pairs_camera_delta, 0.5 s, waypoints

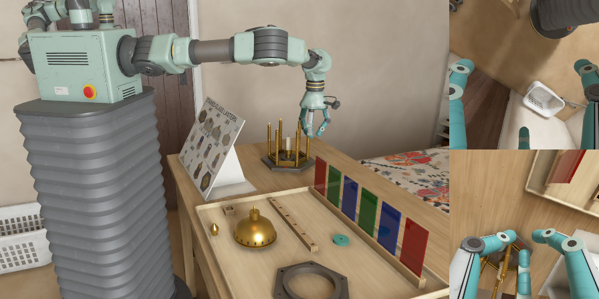R 304 -59 1244, 3 93 36, -100 6 -8, 27, tips 0 -21 147, 18 10 146, -18 11 147. L -486 -390 1552, 4 93 35, -11 35 -93, 142, tips 0 82 147, 71 -41 147, -71 -41 147. Base. Camera 1371, -4 -93 -35

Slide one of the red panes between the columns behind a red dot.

R: position x=-3 y=+68 z=-116 rotation rx=-0.9 ry=-10.3 rz=-4.2 thumb thumb_x=+0 thumb_y=+0 thumb_z=+0 index index_x=+0 index_y=+0 index_z=+0 middle middle_x=+0 middle_y=+0 middle_z=+0 | L: position x=+0 y=+0 z=+0 | base forward=+0 left=+0 turn_left=+0.0
